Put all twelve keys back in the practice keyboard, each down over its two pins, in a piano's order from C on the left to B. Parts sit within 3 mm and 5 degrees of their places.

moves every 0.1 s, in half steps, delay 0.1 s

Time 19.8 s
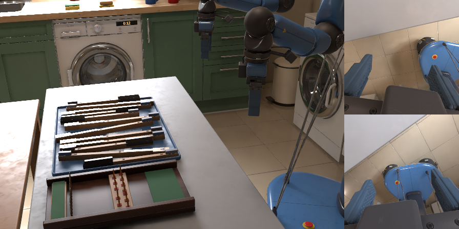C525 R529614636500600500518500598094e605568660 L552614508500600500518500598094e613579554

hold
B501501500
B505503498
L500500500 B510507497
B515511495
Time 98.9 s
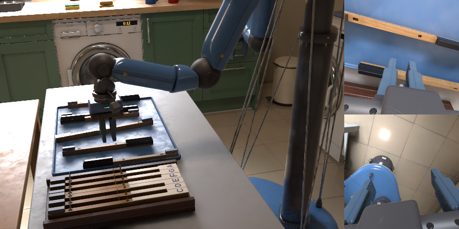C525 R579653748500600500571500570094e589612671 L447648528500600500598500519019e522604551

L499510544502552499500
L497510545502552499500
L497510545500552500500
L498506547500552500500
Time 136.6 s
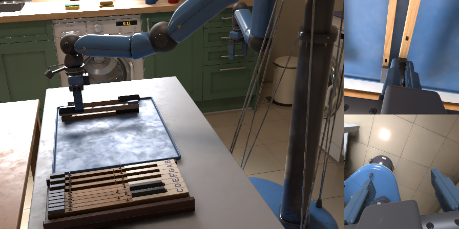C525 R579653748500600500571500570094e589612671 L413647586499600500524500403011e493584572

L534496433501458497500
L537496430500452500500
L536494432500448500500
L535488435499448498500
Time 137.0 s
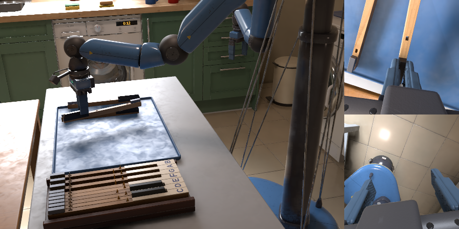C525 R579653748500600500571500570094e589612671 L419646573500600500550501414011e499591567

L534484438499448498500
L532482442500448500500
L530480442500448500500
L530482442499448498500
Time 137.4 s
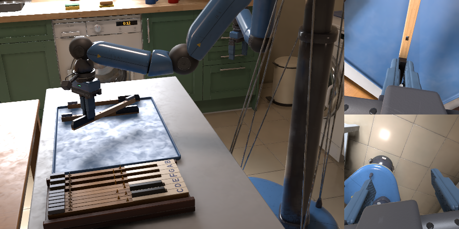C525 R579653748500600500571500570094e589612671 L427643559499600500581501441011e506596561

L530486442499448498500
L528490443500448500500
L529496445500448500500
L530498447500448500500
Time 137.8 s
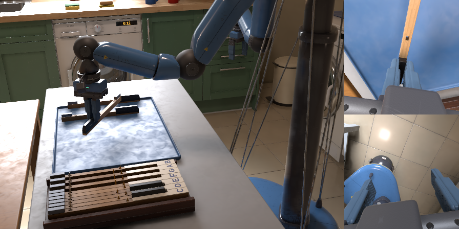C525 R579653748500600500571500570094e589612671 L434640544499600500599501483011e512599555

L527498446500448500500
L527498446502448499500
L528500448502448499500
L528500448499448498500
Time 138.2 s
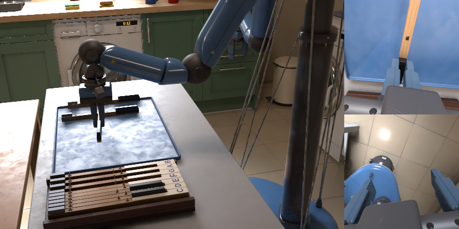C525 R579653748500600500571500570094e589612671 L440640532500600500597500524011e516601551

L527498446499450498500
L527498446500448500500
L527500446500448500500
L529500445500448500500
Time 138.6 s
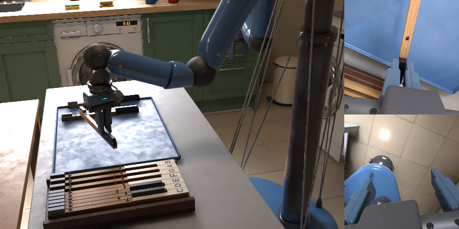C525 R579653748500600500571500570094e589612671 L447640520500600500580500560011e519602547

L531498444500448500500
L530498442500448500500
L530500442500448500500
L531500440500450500500
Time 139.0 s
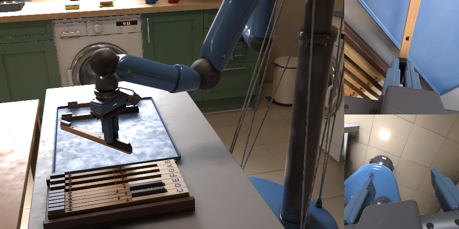C525 R579653748500600500571500570094e589612671 L452640509500600500554500584011e521602544

L533498439500450500500
L533498436500448500500
L535498435498448501500
L535498435498452501500
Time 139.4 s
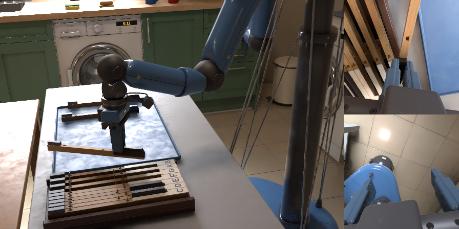C525 R579653748500600500571500570094e589612671 L461640494500600500511500599011e524602537

L533500436500456500500
L528502443500466500500
L524504453500476500500
L518508467500488500500
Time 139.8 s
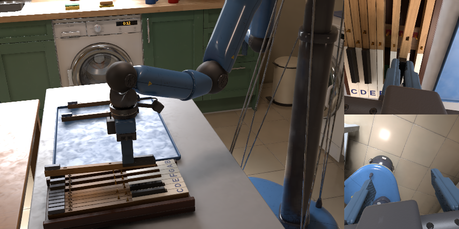C525 R579653748500600500571500570094e589612671 L467640480500600500481500598011e525600532

L512508480
L506504490
hold
hold
